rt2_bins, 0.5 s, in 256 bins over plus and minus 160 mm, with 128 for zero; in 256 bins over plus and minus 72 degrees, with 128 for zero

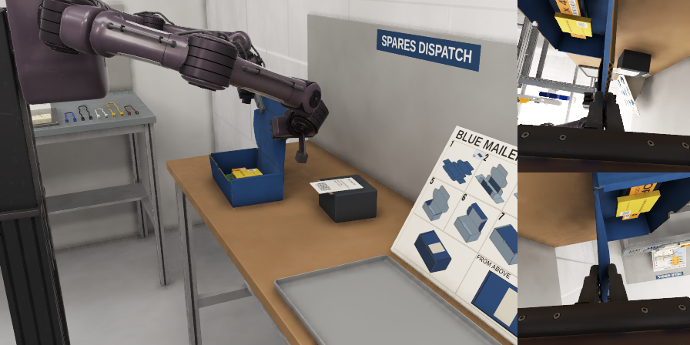R 568 -36 1020, -6 88 -46, -100 -2 9, 11. L 572 136 1055, -3 -88 -47, 100 1 -9, 3. Base. Camera 123 -1433 1447, 25 91 -34, 96 -27 -3

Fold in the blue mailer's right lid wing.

0 128 129 128 128 128 128 255 128 128 128 128 128 128 210 128 128 128
